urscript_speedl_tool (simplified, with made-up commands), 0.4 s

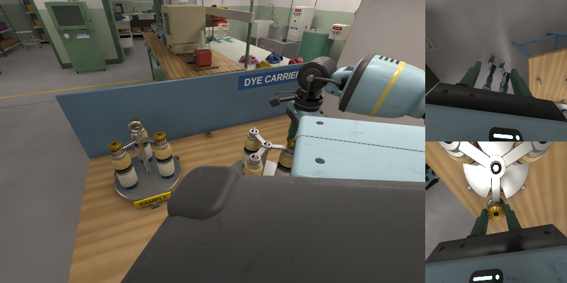R 251 359 458, 0 100 0, -7 0 100, 35. L -386 261 -190, 0 100 -1, 11 1 99, 64. Base. Head -66 38. Camera 577, 0 61 79, 100 0 0

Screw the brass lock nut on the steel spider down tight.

right: speedl(in_tool([0.000, 0.000, 0.000, 0.00, 0.00, 1.87]), a=5)
right: rq_move(255)
left: speedl(in_tool([0.000, 0.000, 0.000, 0.00, 0.00, 0.00]), a=5)
left: rq_move(107)
set_base([0.000, 0.000, 0.000])
set_head([0.00, 0.00])
